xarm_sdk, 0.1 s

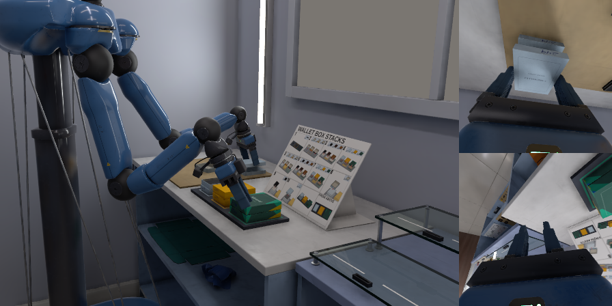R 514 -358 128, 47 -10 -88, 21 98 0, 32. L 602 404 67, 28 12 -95, -41 91 0, 82. Base. Camera 415 -1492 513, 5 98 -21, 100 -5 1
right.set_servo_cartesian([513.9, -358.4, 128.4, 179.9, 28.9, 168.1])
right.set_gripper_position(290)
left.set_servo_cartesian([602.4, 403.8, 66.7, -179.9, 17.8, -156.0])
left.set_gripper_position(741)
base.move(0.0, 0.0, 0.0)

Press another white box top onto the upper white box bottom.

right.set_servo_cartesian([513.8, -358.2, 128.5, 179.9, 28.8, 168.1])
left.set_servo_cartesian([603.0, 403.8, 69.1, -179.9, 17.8, -156.0])
left.set_gripper_position(696)
base.move(0.0, -0.2, 0.0)
